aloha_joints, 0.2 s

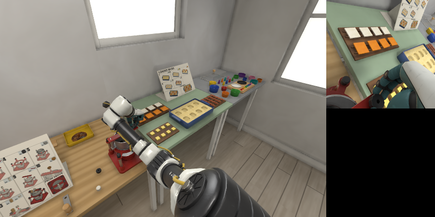R joints 32 28 80 -9 -98 63, 500 -525 218, 1 1 -100, 22 -98 0, 19, tips 15 27 124, 23 61 125, 6 61 125, -10 40 61, -21 39 55. Torso joints 445. Base. Camera 38 -81 746, 43 -71 -56, -86 -52 0
[0.564, 0.490, 1.401, -0.164, -1.714, 1.091, 0.20, 0.015, 0.027, 0.124, 0.023, 0.061, 0.125, 0.006, 0.061, 0.125, -0.010, 0.040, 0.061, -0.021, 0.039, 0.055, 0.445, 0.000, 0.000, 0.000]

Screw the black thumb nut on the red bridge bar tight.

[0.759, 0.391, 1.086, -0.383, -1.862, 1.465, 0.04, 0.017, 0.041, 0.120, 0.022, 0.055, 0.123, 0.006, 0.054, 0.122, -0.010, 0.040, 0.059, -0.021, 0.040, 0.054, 0.445, 0.000, 0.000, 0.001]
